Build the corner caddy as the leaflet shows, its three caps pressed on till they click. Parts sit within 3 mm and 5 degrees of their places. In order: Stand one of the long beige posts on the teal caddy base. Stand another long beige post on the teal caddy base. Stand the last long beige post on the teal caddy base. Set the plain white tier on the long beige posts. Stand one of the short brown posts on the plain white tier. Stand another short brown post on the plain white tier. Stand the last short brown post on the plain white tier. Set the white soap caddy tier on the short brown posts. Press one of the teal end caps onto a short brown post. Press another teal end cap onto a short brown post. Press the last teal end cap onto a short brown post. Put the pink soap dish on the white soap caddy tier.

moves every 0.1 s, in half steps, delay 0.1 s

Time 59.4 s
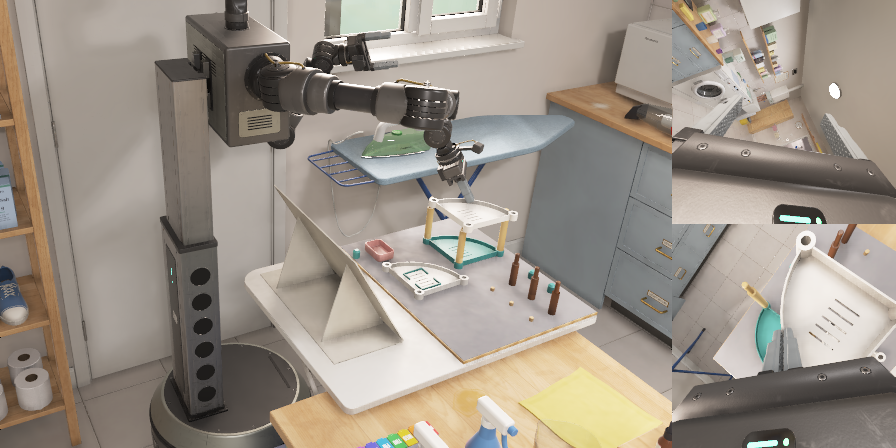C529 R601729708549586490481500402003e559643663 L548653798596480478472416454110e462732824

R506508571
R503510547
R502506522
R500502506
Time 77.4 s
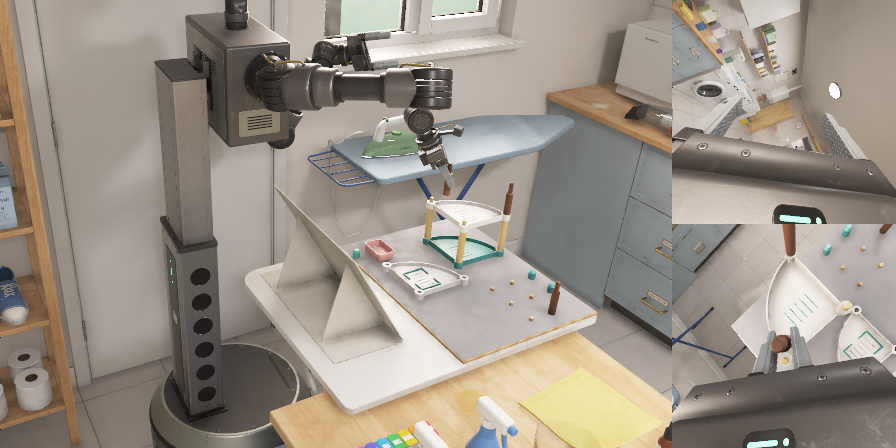C529 R589725721550586499498500400019e560639667 L548653798595480478472416453110e462732825

R472504512e506478529
R459504518e509480537
R455508517e510492541
R467512514
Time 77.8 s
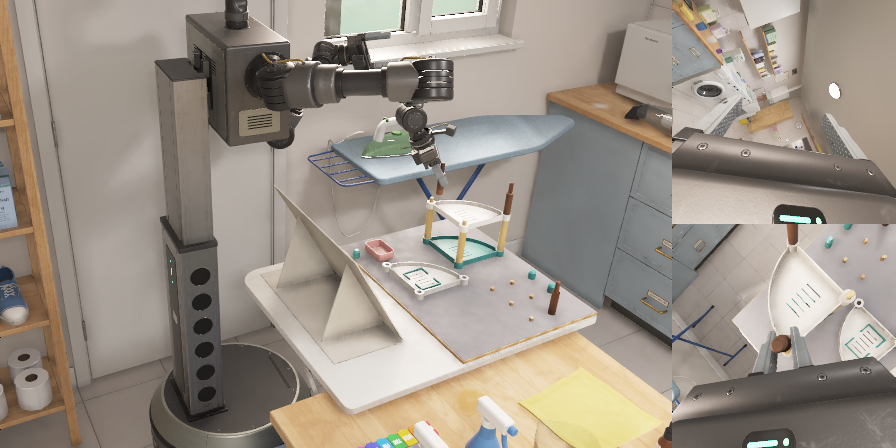C529 R582726724550586500499500400019e561635674 L548654798595480478472416454110e462732824

R483516507
R494518502
R499518498
R500518500
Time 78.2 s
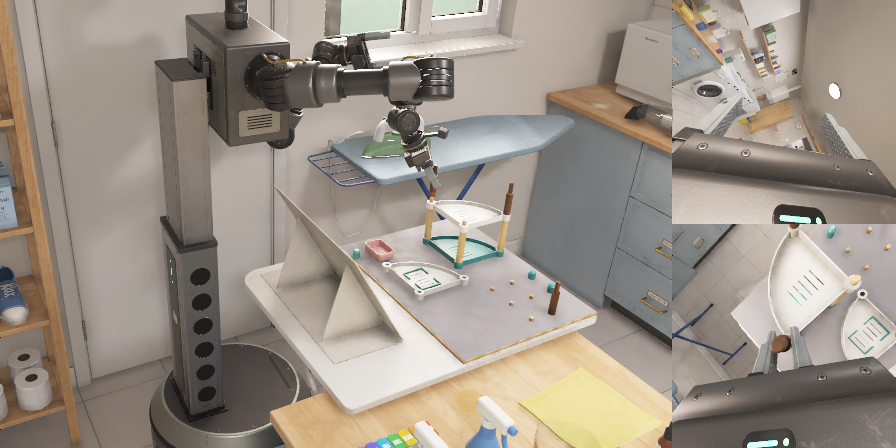C529 R580730725550587499498500400019e562638677 L549654798595480478472416454110e462732825

R500516500
R498516501
R498516501
R500510500
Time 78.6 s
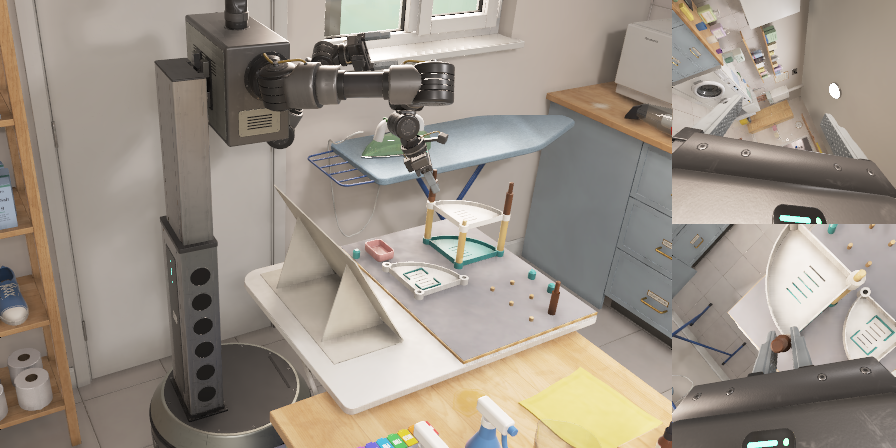C529 R579733725550586499498500400019e562640677 L548654798595480478472416454110e462732825

hold
hold
R500502500
R500502500500500500521
hold
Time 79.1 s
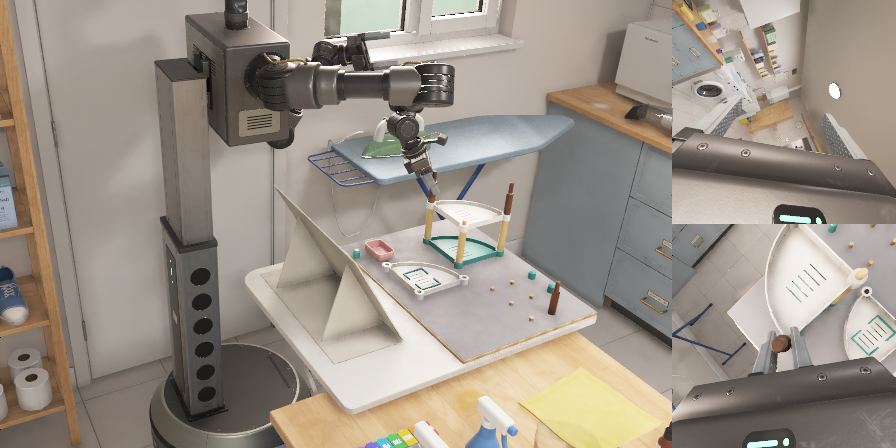C529 R580733725550586499499500400019e562641677 L548654798595480478472416454110e462732825

hold
hold
hold
hold
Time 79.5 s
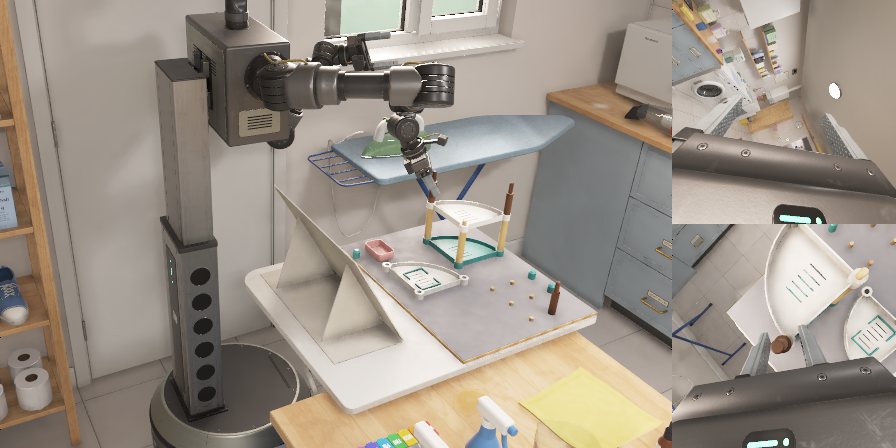C529 R580734725550586499499500400040e563641677 L549654798595480478472416454110e462732825

R498494501
R498480501
R496462501e495462504
R494438502e490432507
R491422498e484422501
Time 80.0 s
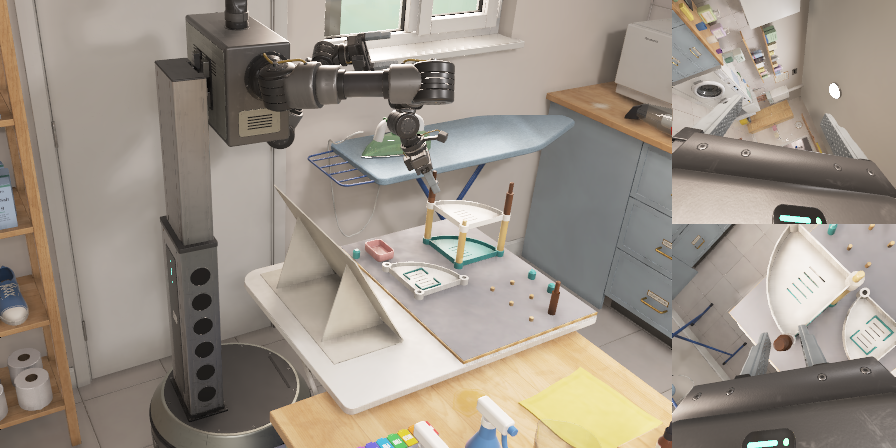C529 R579729725550586500499500400040e561633678 L549654798595480478472416453110e462732825

R496418493e478430483
R508428477499502498504e474440468
R532458453499504498500e474474441
R555492430499508498500e476512417
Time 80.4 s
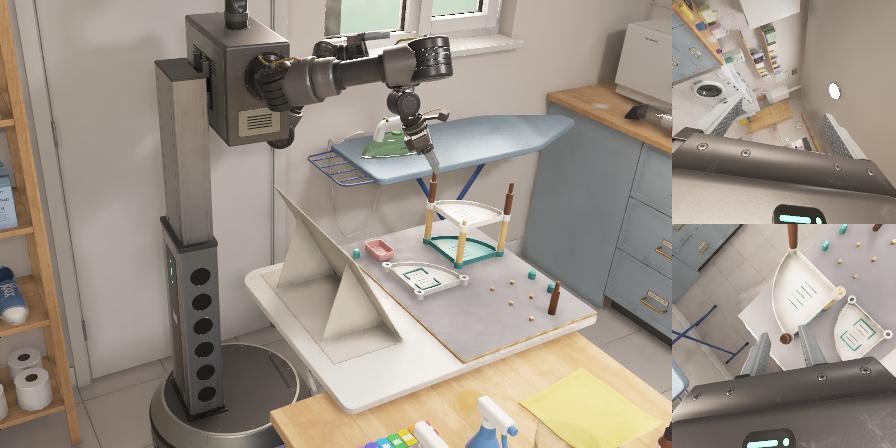C529 R580713722551586499498500400044e557622671 L548653799595480478472416454110e462732825

R566520418499508498500e477536413
R568532418499508496500
R566536420498508494500
R565534423498508494500e474560426
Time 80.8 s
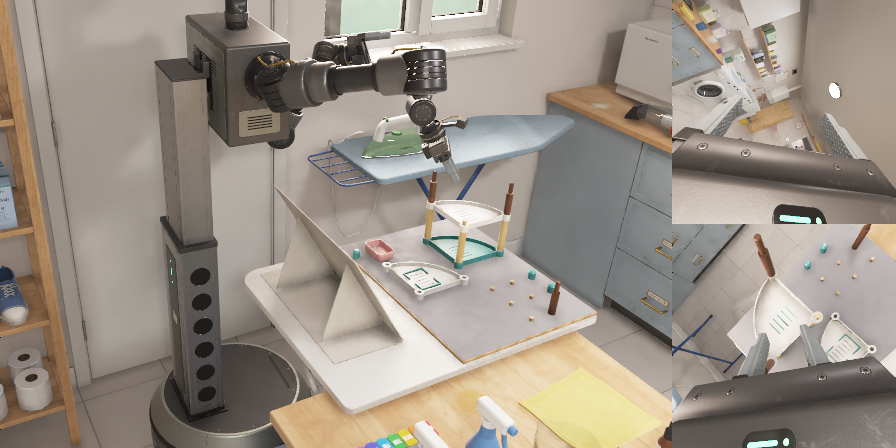C529 R595718704553585495492500400044e552630654 L549654798595480478472416453110e462732825

R564534421499508496500e474572431
R566534418501508496500
R567536416500508494500
R568536418498508494500
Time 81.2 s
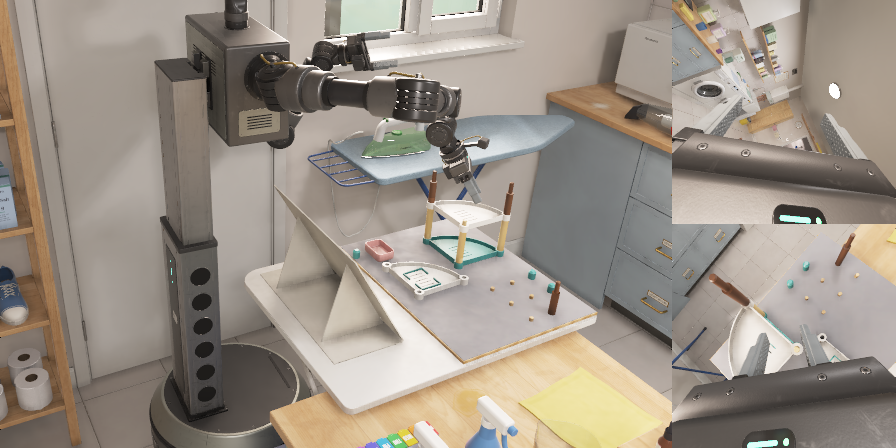C529 R609725687555583492486500401044e547642642 L548654798595480478472416453110e462732825

R565534423499508496500
R566534425501508496500
R565534423500508494500
R566534420498508494500
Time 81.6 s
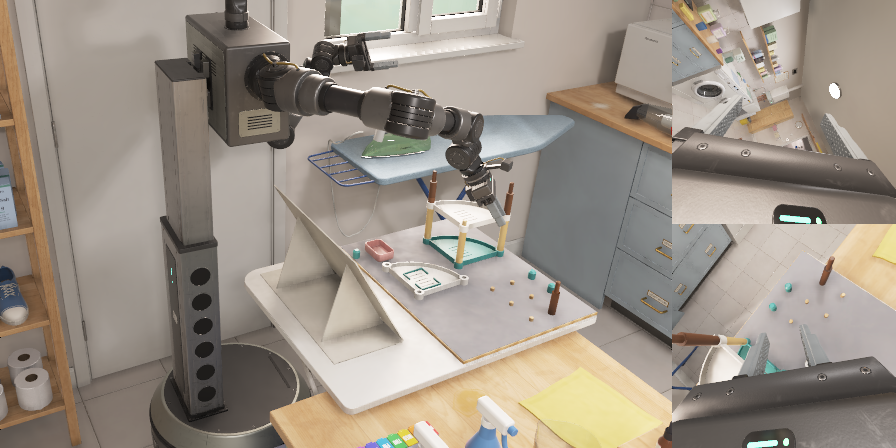C529 R622733671556582488480500402044e545648639 L548654799595480478472416454110e462732825

R566534420499506496500
R568536420501508496500
R567536422500508494500
R564534427498508494500
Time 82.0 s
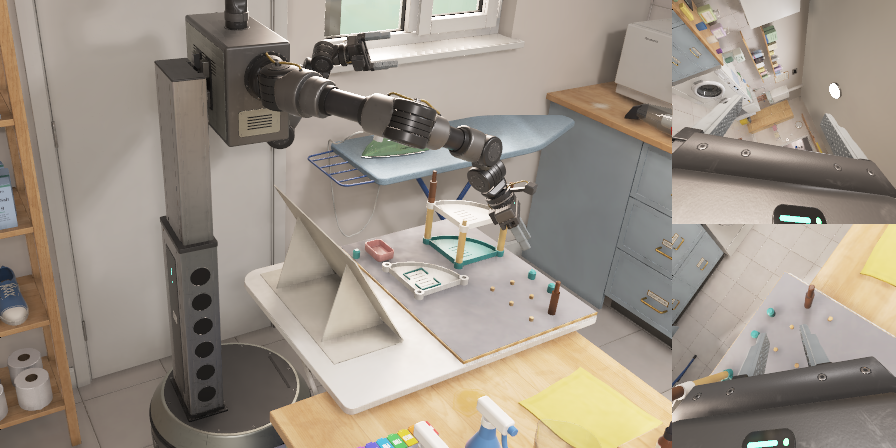C529 R635739657557581485475500403044e547653641 L548654798596480478472416453110e462732825

R561532432499506496500
R553530439499506496500
R539522455499504496500
R524514474
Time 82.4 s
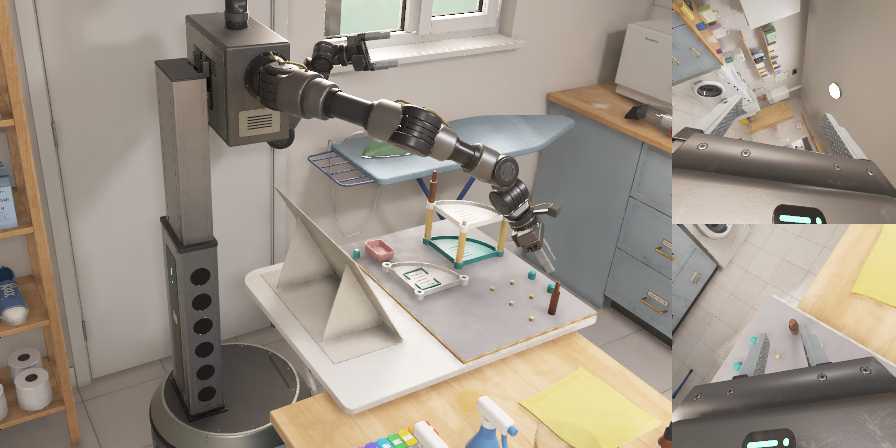C529 R647746642558579482471500404044e552660649 L549654798596480478472416453110e462732825

R512506492499502498500
hold
hold
hold
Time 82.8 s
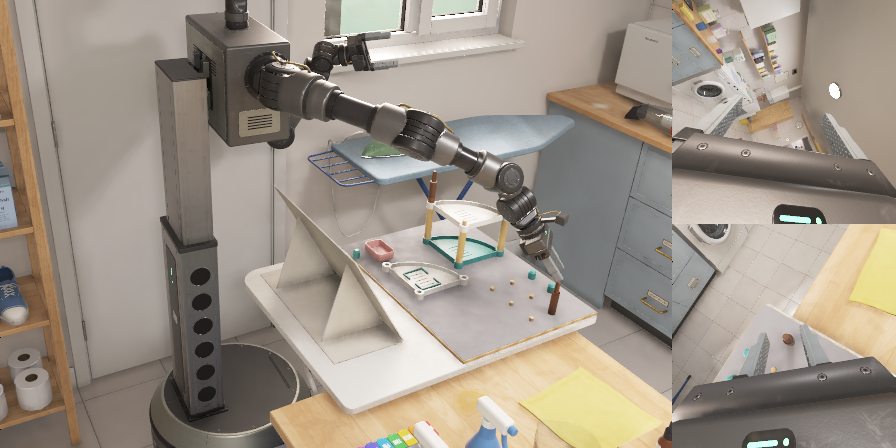C529 R649747640559579481470500405044e553662651 L548654798595480478472416454110e462732825

R502518499
R505538496
R507560496
R512568497502500499500
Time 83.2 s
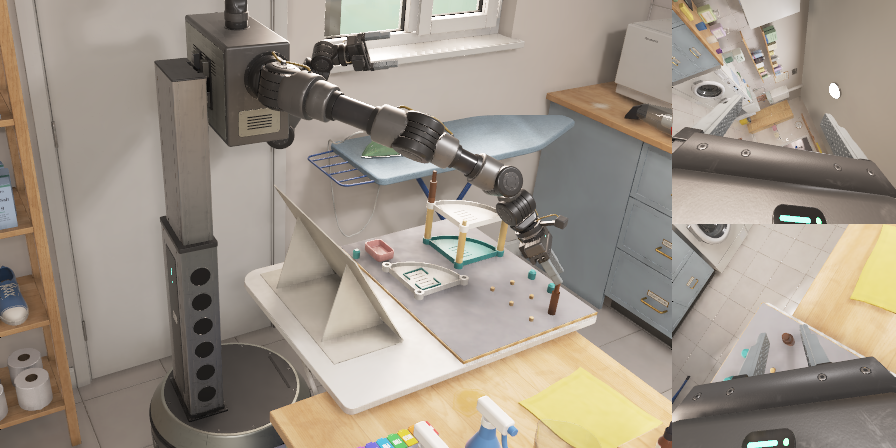C529 R650754640559579481470500405044e554668656 L548653798595480478472416453110e462732825

R510566497
R507556496
R503544495499502498500e496582566
R500530500e491572557
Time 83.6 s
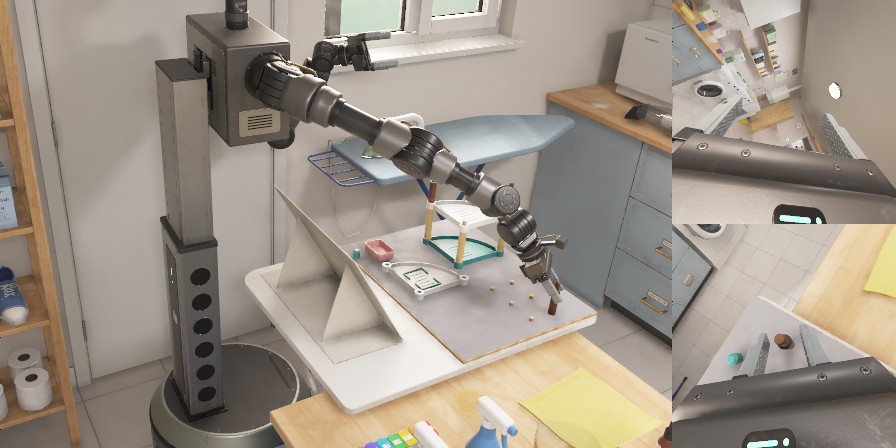C529 R651765639559579482470501405044e555685669 L549654798596480478472416453110e462732825

R501512504500500500500e492542531
hold
hold
R500498500500500500460
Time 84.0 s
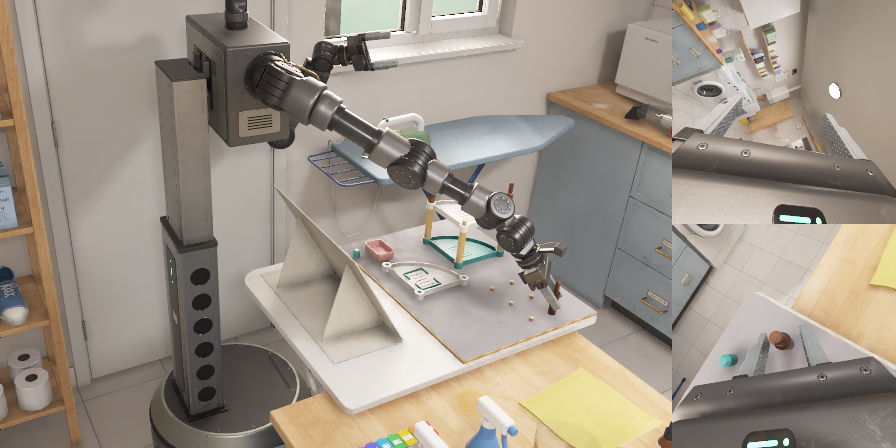C529 R651767639559579482470501405044e554690673 L548654798595480478472416454110e462732825

R500500500498500501460
R500500500498500501460
R500500500500500500469
hold
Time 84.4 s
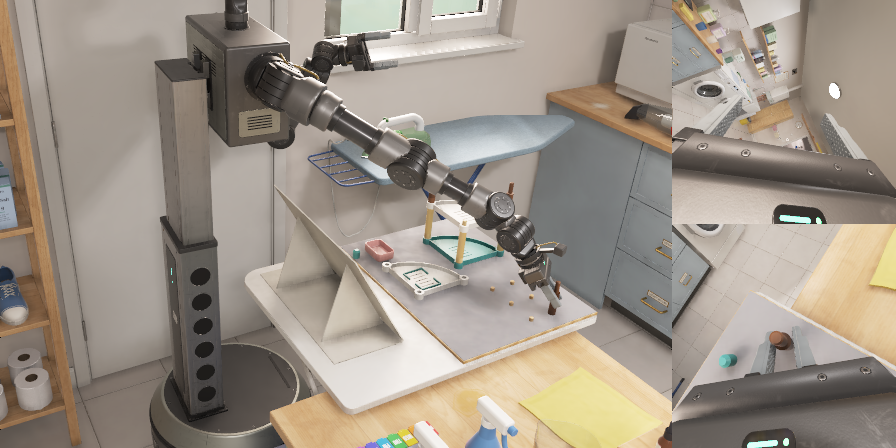C529 R651768639558579482470500405019e554690673 L548654798595480478472416454110e462732825

hold
R499498498e500490494
R499484498e509450468
R498466501e509420445
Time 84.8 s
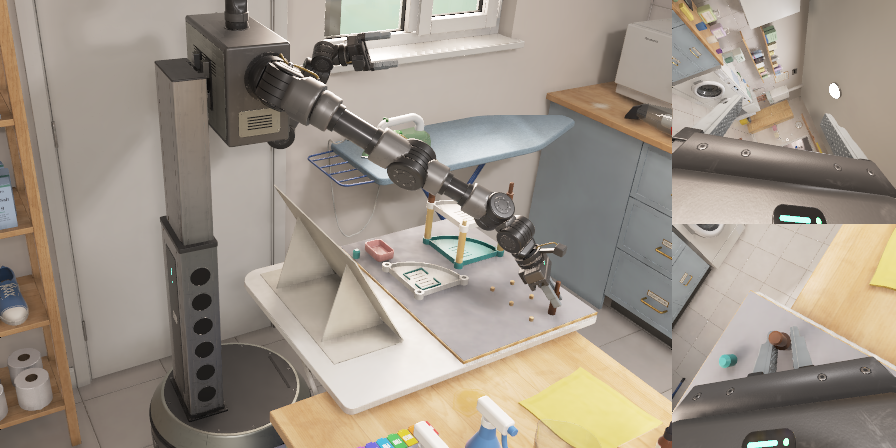C529 R651767639558579482470500405019e554687670 L548654798595480478472416453110e462732825

R489450512e502402420
R478442523
R464440535
R451438552
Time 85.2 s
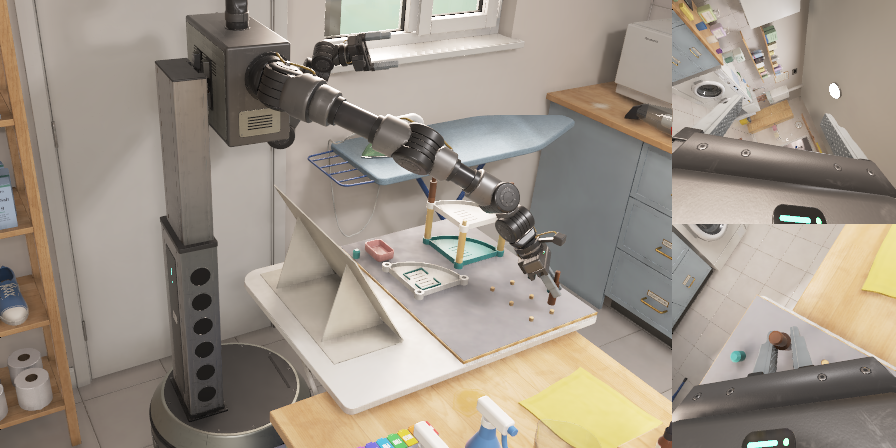C529 R649757642559579481469500405019e553668654 L549654798595480478472416453110e462732825

R439440563
R435442569
R434444567
R432444568
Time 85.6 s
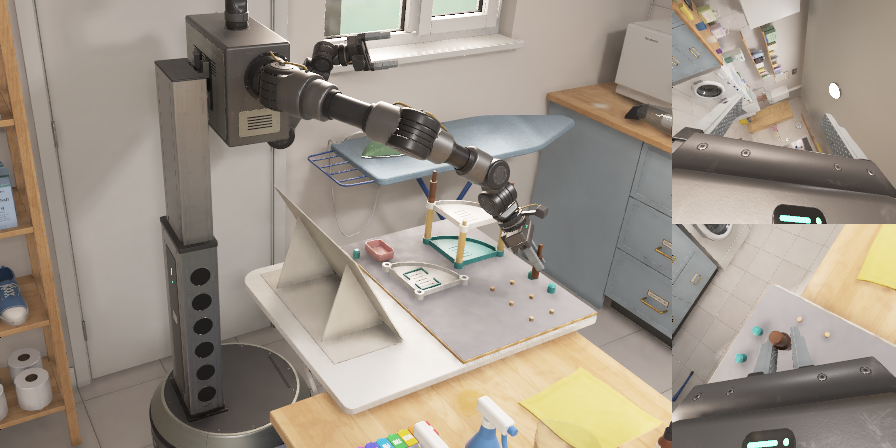C529 R635743656559579482470501405019e547656642 L548654798595480478472416454110e462732825

R432446568
R434444567
R435446569
R433448570e507474508
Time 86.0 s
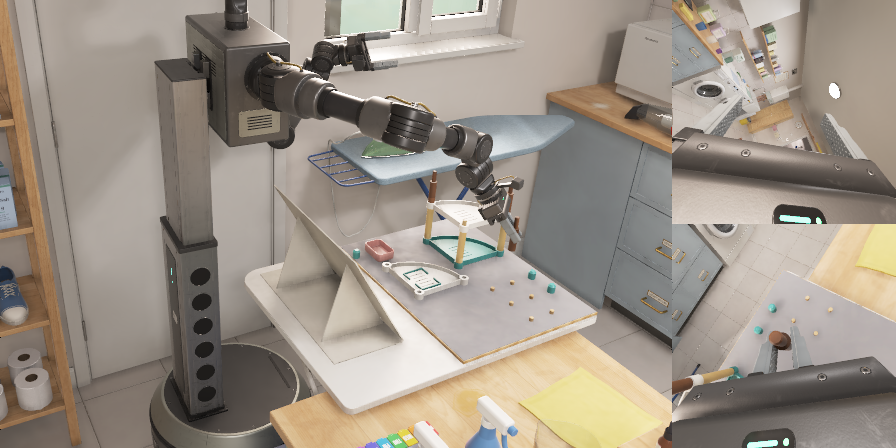C529 R621731670559578482470501405019e544651638 L548653798595480478472416453110e462732825

R433458570e514474521
R434466567e524474531
R444482558
R458498543499500502500
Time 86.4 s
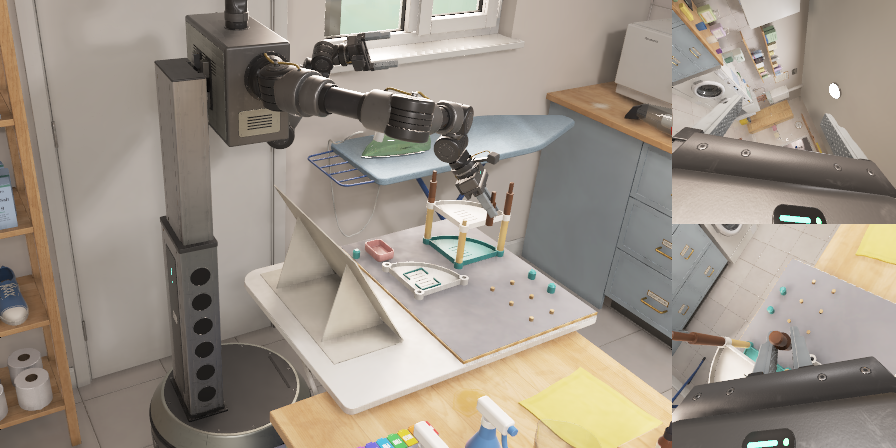C529 R609724682560578482470501405019e547646642 L548653798595480478472416454110e462732825

R474508526
R488508510
hold
hold
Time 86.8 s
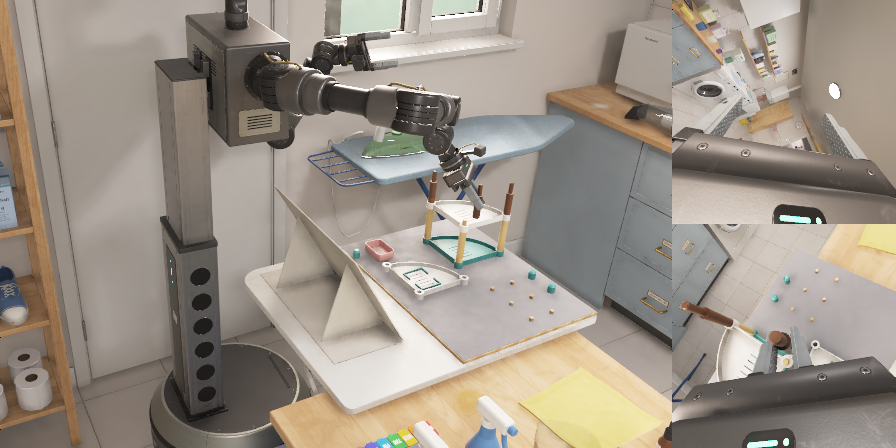C529 R605725686559579482470500404019e549646645 L549654798595480478472416454110e462732825

hold
R486504515
R474508526501500498500e516488525
R470514527e520484532
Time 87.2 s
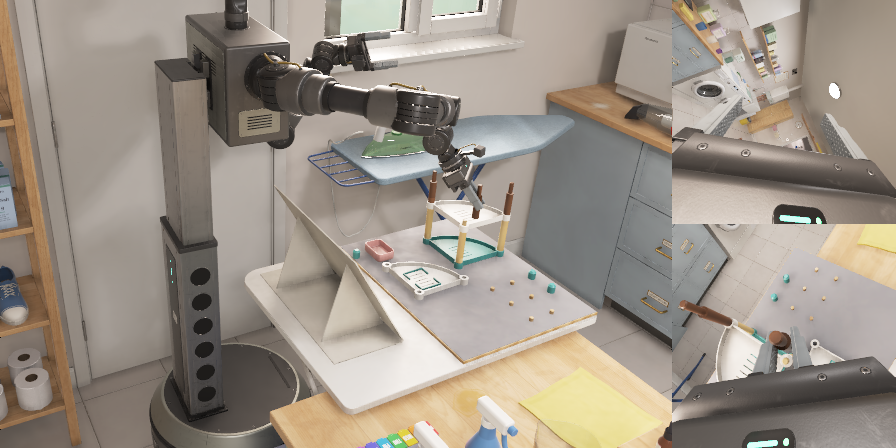C529 R603725688559579482470500404019e551645647 L548653798595480478472416453110e462732825

R476516524
R485518513
R494520502
R499520498
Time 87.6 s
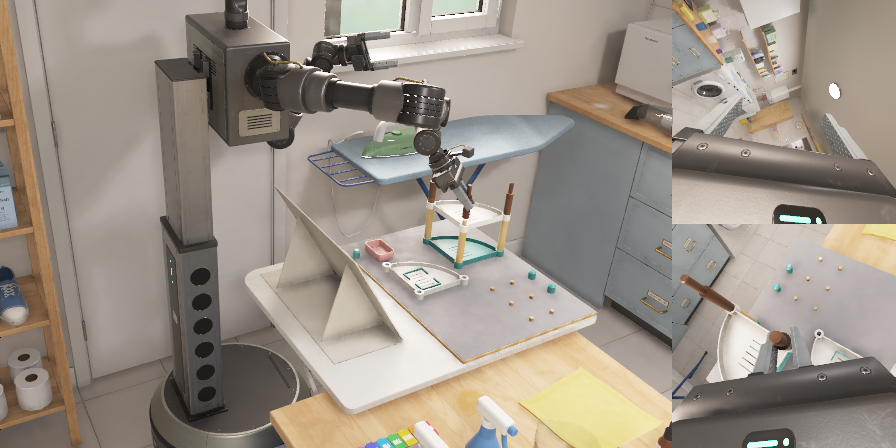C529 R599729691559578482470501405019e553645651 L548654799595480478472416454110e462732824

R500520500
R501518502
R499516502
R498512501
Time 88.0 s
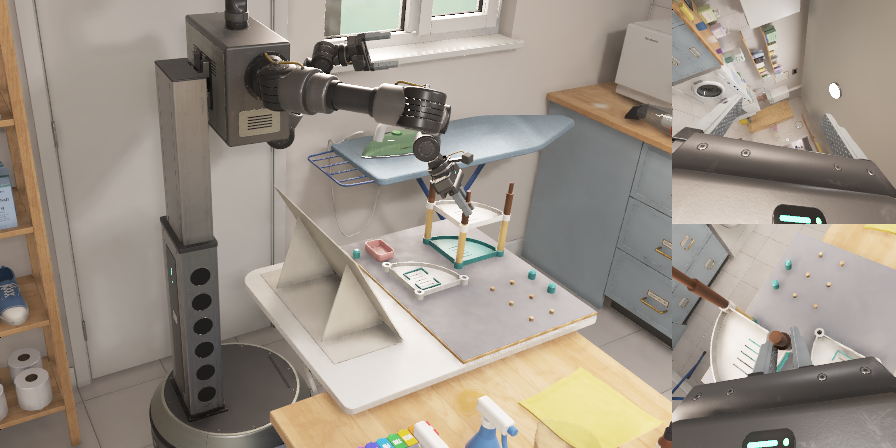C529 R599733691559578482470501405019e553647651 L548654798595480478472416453110e462732825

hold
R500504500
hold
hold
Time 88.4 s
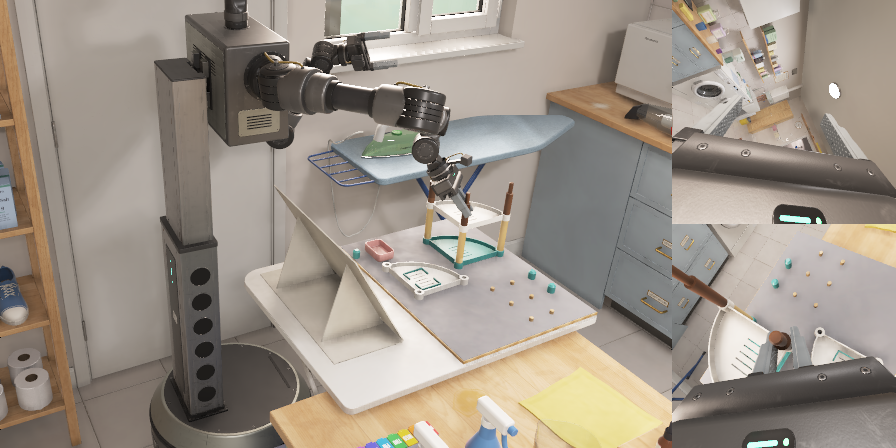C529 R599733691560578482470501405019e553647651 L548653798595480478472416454110e462732824

R500504500500500500521
hold
hold
hold
hold
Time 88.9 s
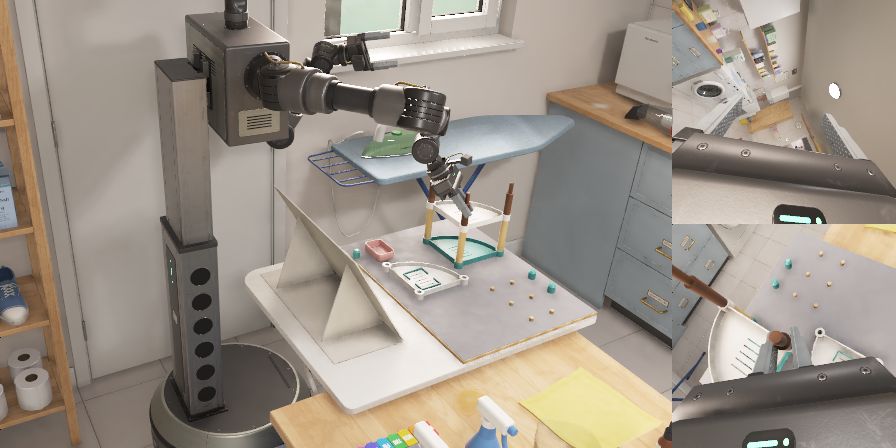C529 R598733691560578482470501405019e554647652 L548653798595480478472416454110e462732824

hold
hold
hold
R498494501
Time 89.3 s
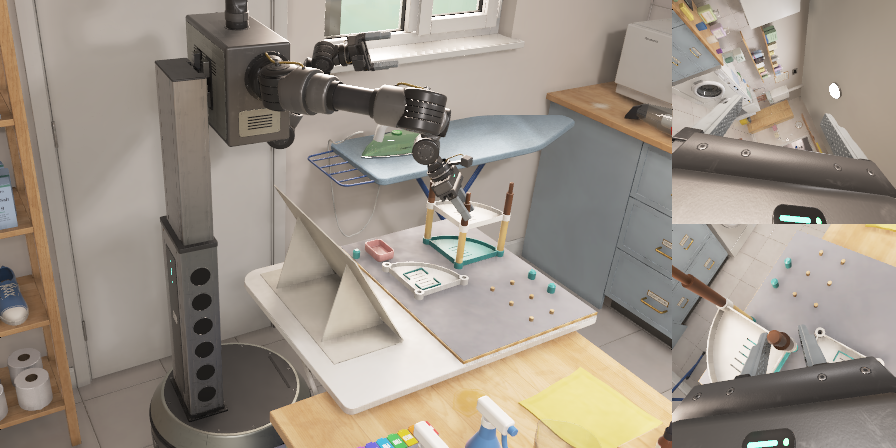C529 R599734691560578482470501405040e553648651 L549654798595480478472416453110e462732825

R496480501
R497464503
R495442504e499462502
R490426503e495436506
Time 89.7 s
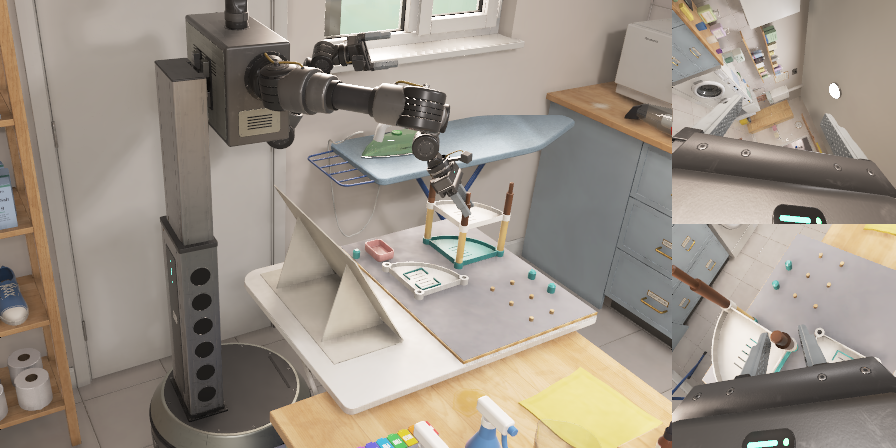C529 R598729692560578482470501404040e553644651 L549654798595480478472416453110e462732824

R480420504499498502500e490424503
R468428503499494504477e483436492
R444472500501486510500e478474473
R422518496500476515500e475512457
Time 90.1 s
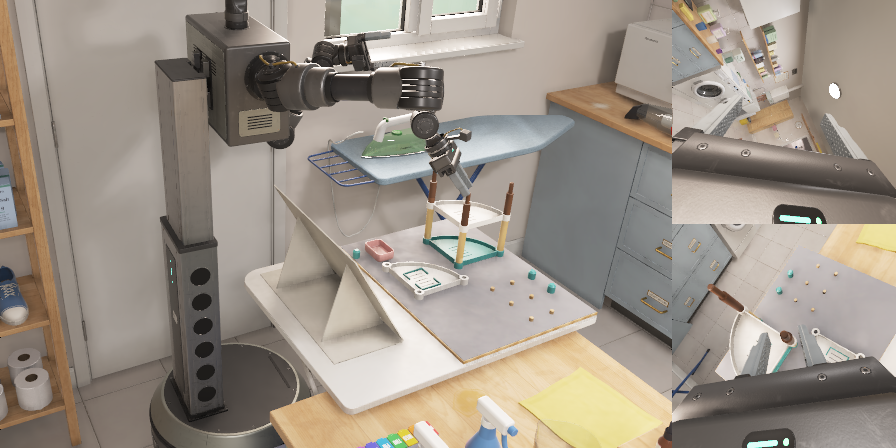C529 R593714693559579484474501404034e550632649 L548654799595480478472416454110e462732825

R410552493501472516500e476534453
R410566493501472516500e473540450
R411572495501472516500e471546452
R414572498502472514500e470552453
